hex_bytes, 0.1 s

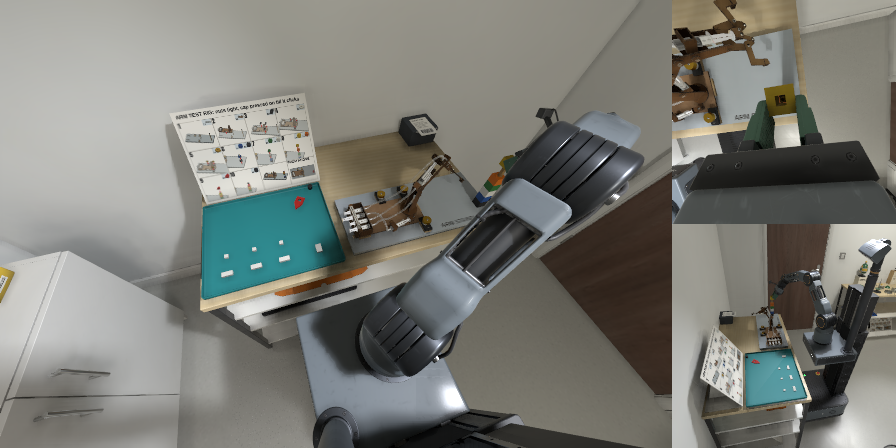R 505 468 524, -14 85 51, 96 -1 29, 29. Base. Camera 682, 0 82 57, 100 0 0

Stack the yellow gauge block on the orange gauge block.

7E9803822800800800FEF800800800
